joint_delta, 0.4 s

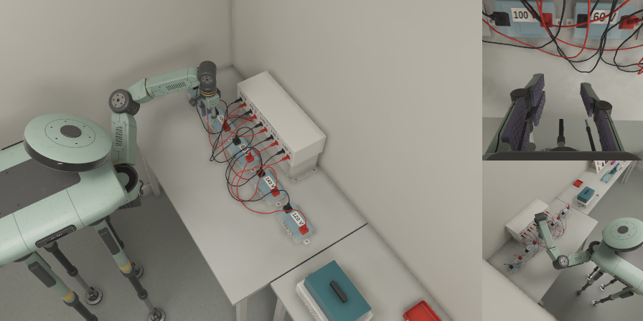R joints -68 113 68 91 65 111 147, 673 145 249, -2 1 -100, 2 -100 -1, 50. Torso joints 590. Base. Camera 164 -962 1669, 29 49 -82, 86 -52 0

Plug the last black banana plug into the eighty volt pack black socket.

R405483437620456503455500 B500500500
